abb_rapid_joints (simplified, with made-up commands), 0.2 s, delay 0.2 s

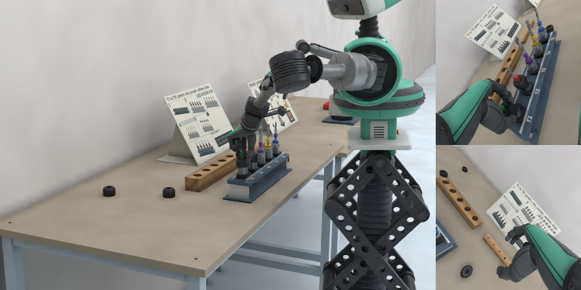R joints 129 118 -115 129 77 -70 9, 355 -421 1061, 0 1 -100, 100 9 0, 58, tips 15 10 124, 24 83 125, 6 83 125, -10 40 66, -22 40 59. L joints 104 51 -124 123 61 -31 33, 395 68 930, -1 -1 -100, -60 80 0, 29, tips 12 -24 123, 24 -63 124, 8 -73 125, -10 -43 56, -22 -42 51. Torso joints 323. Base. Camera 87 2038 1473, 19 -95 -24, -98 -20 0
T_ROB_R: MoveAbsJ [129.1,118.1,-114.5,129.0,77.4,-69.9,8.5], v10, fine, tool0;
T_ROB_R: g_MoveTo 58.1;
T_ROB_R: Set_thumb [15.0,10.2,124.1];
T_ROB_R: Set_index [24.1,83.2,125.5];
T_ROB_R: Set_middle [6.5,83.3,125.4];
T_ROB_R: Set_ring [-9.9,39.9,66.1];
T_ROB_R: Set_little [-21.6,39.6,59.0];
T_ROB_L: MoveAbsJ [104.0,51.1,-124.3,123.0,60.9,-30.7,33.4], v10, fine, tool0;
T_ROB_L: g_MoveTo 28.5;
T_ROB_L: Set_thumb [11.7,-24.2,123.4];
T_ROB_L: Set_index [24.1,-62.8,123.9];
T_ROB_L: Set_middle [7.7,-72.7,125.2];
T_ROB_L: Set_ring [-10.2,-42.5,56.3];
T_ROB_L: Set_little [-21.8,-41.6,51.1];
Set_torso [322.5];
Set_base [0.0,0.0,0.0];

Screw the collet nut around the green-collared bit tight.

T_ROB_R: MoveAbsJ [129.1,118.0,-114.5,129.0,77.4,-69.9,8.6], v10, fine, tool0;
T_ROB_R: g_MoveTo 58.4;
T_ROB_R: Set_thumb [15.2,10.2,124.2];
T_ROB_R: Set_index [24.1,82.8,125.3];
T_ROB_R: Set_middle [6.4,83.4,125.2];
T_ROB_R: Set_ring [-9.9,39.8,66.2];
T_ROB_R: Set_little [-21.4,39.6,58.7];
T_ROB_L: MoveAbsJ [104.9,51.3,-124.7,122.3,62.9,-30.0,30.9], v20, fine, tool0;
T_ROB_L: g_MoveTo 33.1;
T_ROB_L: Set_thumb [11.4,-21.4,123.5];
T_ROB_L: Set_index [24.2,-64.5,123.8];
T_ROB_L: Set_middle [7.5,-74.4,125.3];
T_ROB_L: Set_ring [-10.5,-42.0,55.8];
T_ROB_L: Set_little [-21.4,-41.6,51.1];
